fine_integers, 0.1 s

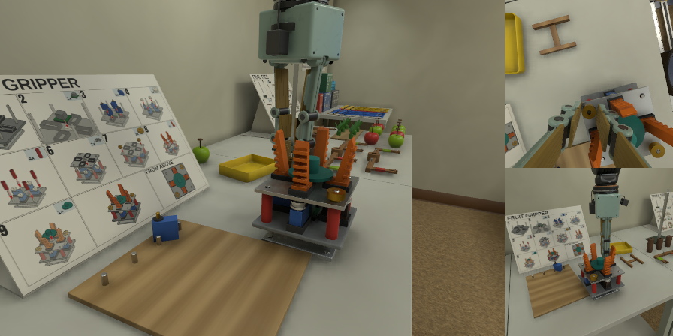R 700 -425 133, 0 0 -100, -67 74 0, 30. Base. Camera 758 120 278, 3 -95 -31, -100 -3 2
69983,-42514,13316,-11363,29271,-66,3007,0,0,0

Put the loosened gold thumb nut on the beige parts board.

69983,-42514,13316,-11629,29196,64,5,0,1,-2
